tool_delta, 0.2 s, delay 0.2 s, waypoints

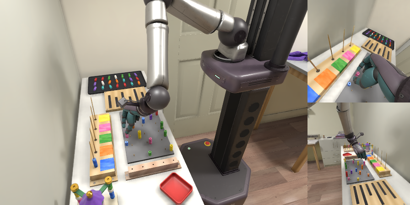R -119 545 579, -31 94 -15, -44 0 90, 12, tips 15 28 124, 15 66 126, 6 43 74, -10 40 66, -21 39 60. Base. Camera 611, -1 59 81, 100 1 0

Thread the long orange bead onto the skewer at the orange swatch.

R446549476501500497499t500500500i500500500m500501500r500500499l501500499 B500500500
